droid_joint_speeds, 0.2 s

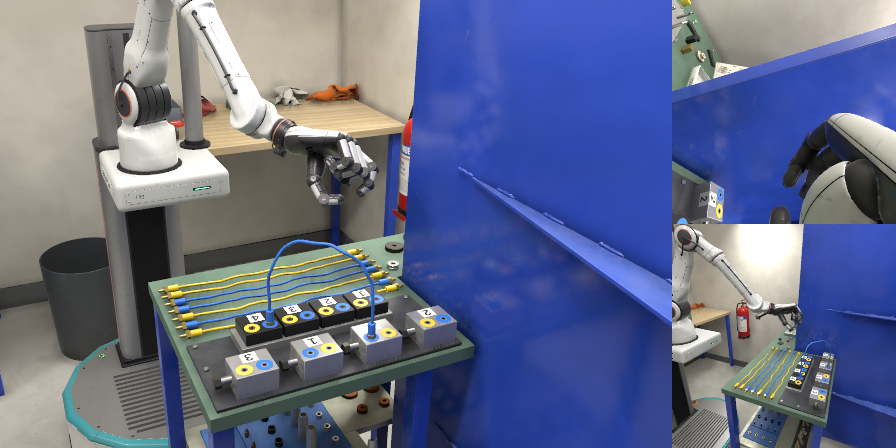R joints -22 16 124 -16 -38 -12, 668 303 253, 71 5 -71, 32 87 38, 12, tips 24 43 154, 25 91 156, 9 61 105, -14 57 94, -31 56 84. Torso joints 590. Base. Camera 1834 -303 787, -82 40 -41, 43 90 2

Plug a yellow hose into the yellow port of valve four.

[-0.19, -0.20, 0.31, 0.52, 0.01, 0.29, 0.91, 0.000, 0.000, 0.000, 0.000, 0.000, 0.000, 0.000, 0.000, 0.000, 0.000, 0.000, 0.000, 0.000, 0.000, 0.000, 0.000, 0.000, 0.000, 0.00]
